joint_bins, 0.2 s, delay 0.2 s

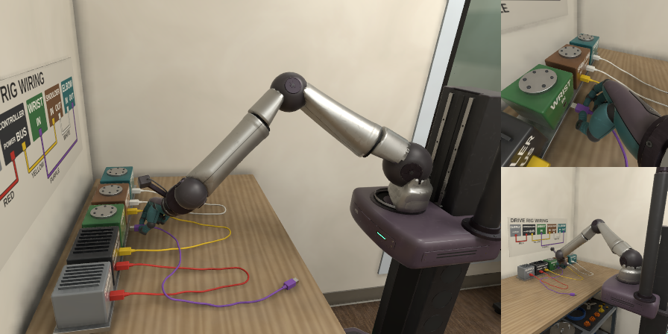R joints 26 64 34 78 75 -54 -19, 727 -161 856, 54 -1 -84, 4 -100 4, 4, tips 19 33 107, 19 59 109, 7 45 63, -10 43 56, -20 38 54. Torso joints 680. Base. Camera 651 678 1380, -24 -90 -37, -97 23 7

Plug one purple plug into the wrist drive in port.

128 128 128 128 128 128 128 0 128 128 128 128 128 128 128 128 128 128 128 128 128 128 128 128 128 128 128
